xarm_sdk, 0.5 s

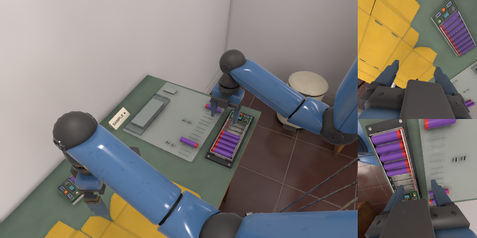R 371 -311 59, 0 0 -100, 99 -14 0, 70. L 571 110 148, 0 0 -100, 33 -94 0, 94. Camera 286 310 717, 26 -62 -74, -93 -35 -3
right.set_servo_cartesian([370.7, -311.5, 59.4, -179.9, -0.1, 81.8])
right.set_gripper_position(633)
left.set_servo_cartesian([571.0, 109.8, 147.9, -179.8, 0.0, 19.4])
left.set_gripper_position(850)

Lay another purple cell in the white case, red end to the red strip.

right.set_servo_cartesian([424.5, -378.5, 43.3, -180.3, -0.2, 81.1])
left.set_servo_cartesian([571.4, 109.5, 147.7, -179.7, 0.0, 19.4])
